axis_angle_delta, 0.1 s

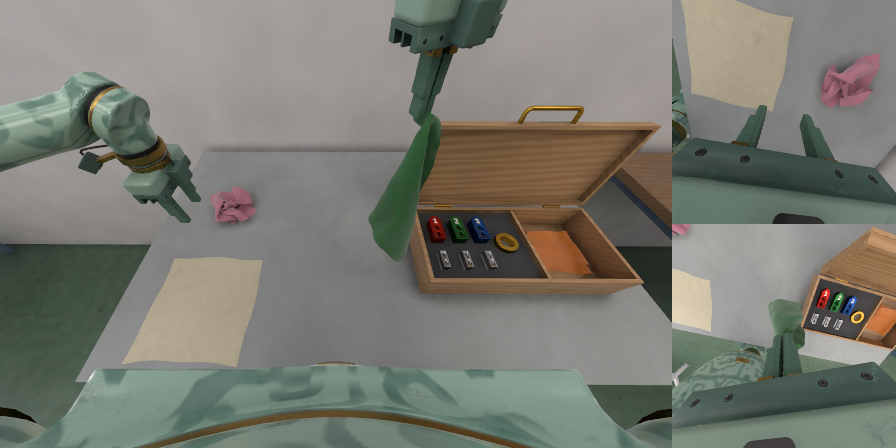R 435 -117 436, -1 -1 -100, 45 -89 0, 2. L 433 318 222, 0 0 -100, 100 -1 0, 48. Base. Head 0 54. Camera 122 0 593, 58 0 -81, 0 -100 0

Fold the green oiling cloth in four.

right position: 0.5 3.0 -1.4; rotation: 0.00 -0.19 -0.98 2.5; gripper: 0.0
left position: 0.0 0.0 0.0
head: -0.1 0.0
